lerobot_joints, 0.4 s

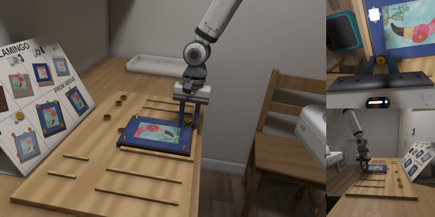R joints 14 38 120 0 23 -97, 496 -111 55, 0 0 -100, 99 -13 0, 34. Torso joints 542. Camera 543 618 444, 5 -90 -44, -99 -9 8
{"j1.pos": 14.4, "j2.pos": 37.6, "j3.pos": 120.0, "j4.pos": 0.2, "j5.pos": 22.6, "j6.pos": -97.3, "grip.pos": 31, "t1.pos": 542.4}

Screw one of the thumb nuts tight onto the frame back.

{"j1.pos": 14.6, "j2.pos": 37.6, "j3.pos": 120.0, "j4.pos": 1.0, "j5.pos": 22.4, "j6.pos": -154.6, "grip.pos": 31, "t1.pos": 542.4}
